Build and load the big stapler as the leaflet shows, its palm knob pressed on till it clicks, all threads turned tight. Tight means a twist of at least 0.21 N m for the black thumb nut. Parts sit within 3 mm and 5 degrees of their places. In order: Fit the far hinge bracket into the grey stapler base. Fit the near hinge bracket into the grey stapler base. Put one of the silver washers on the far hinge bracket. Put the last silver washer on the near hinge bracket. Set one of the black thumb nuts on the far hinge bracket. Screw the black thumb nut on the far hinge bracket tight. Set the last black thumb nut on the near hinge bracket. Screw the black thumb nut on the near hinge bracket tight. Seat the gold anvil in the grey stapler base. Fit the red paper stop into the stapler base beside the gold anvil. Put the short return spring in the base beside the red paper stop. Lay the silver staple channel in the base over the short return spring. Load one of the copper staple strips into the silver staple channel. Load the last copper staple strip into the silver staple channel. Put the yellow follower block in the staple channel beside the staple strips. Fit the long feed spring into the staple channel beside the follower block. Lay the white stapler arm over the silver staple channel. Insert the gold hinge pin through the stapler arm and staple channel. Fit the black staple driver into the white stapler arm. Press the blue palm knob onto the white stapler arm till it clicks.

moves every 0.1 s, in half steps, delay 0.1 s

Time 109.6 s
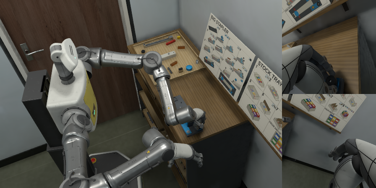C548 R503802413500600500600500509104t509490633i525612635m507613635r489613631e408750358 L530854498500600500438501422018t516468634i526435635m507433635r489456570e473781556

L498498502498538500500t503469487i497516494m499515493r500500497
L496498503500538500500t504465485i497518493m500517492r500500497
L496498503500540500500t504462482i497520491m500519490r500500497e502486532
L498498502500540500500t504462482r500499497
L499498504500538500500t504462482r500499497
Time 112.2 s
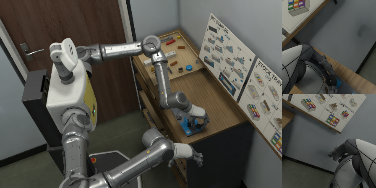C548 R503802413500600500600500509104t509490633i525612635m507613635r489613631e408750358 L529854498500600500400500505025t515471634i526431635m508429635r489454560e473775580

Lt499504500m499497500r500501507
Lt500501500m499499500r500501506
Lr500501505
Lr500501504
hold
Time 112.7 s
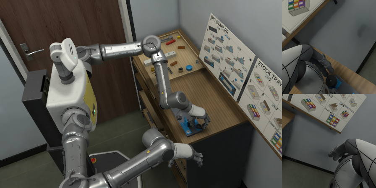C548 R503802413500600500600500509104t509490633i525612635m507613635r489613631e408750358 L529854498500600500400500505036t514476634i526424635m507424635r489456570e473775580

L498496500500498500500
L498496500500486500500
L496496503500472498500e505500471
L496498501500464498500
L498496500500462500500
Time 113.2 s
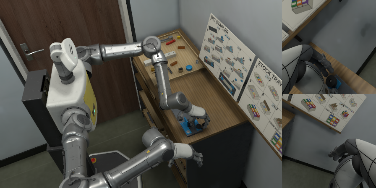C548 R503802413500600500600500509104t509490633i525612635m507613635r489613631e408749358 L529854498501600499401501489036t514476634i526424635m507424635r489456571e474775576

L498500502500462502500
L498498502502462500500
L498498502502462500500
L496498501500462500500
L496498501500464500500e501506459
